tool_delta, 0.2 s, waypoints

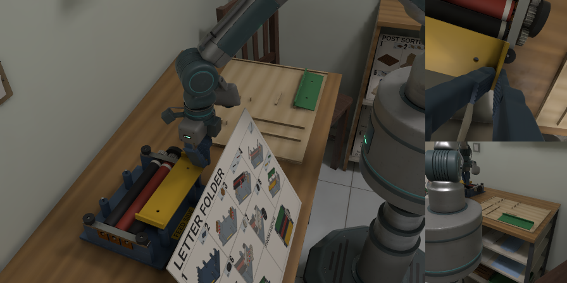R -43 697 743, 1 100 3, 42 -3 91, 4. Base. Camera 816, -2 65 76, 100 3 0

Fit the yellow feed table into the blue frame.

R499496514500499498496 B500500500
